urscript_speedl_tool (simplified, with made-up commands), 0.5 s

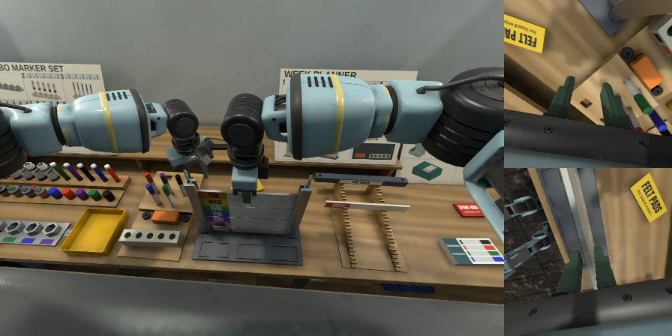R -11 412 287, 0 100 0, 5 0 100, 18. L -166 486 403, 0 100 0, -88 0 -48, 37. Base. Head 4 48. Camera 628, 0 74 67, 100 0 0

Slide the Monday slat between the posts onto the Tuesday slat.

right: speedl(in_tool([-0.075, 0.044, -0.066, 0.00, 0.00, 0.00]), a=5)
right: rq_move(214)
left: speedl(in_tool([0.000, 0.000, 0.000, 0.00, 0.00, 0.00]), a=5)
left: rq_move(170)
set_base([0.000, 0.000, 0.000])
set_head([0.00, 0.00])
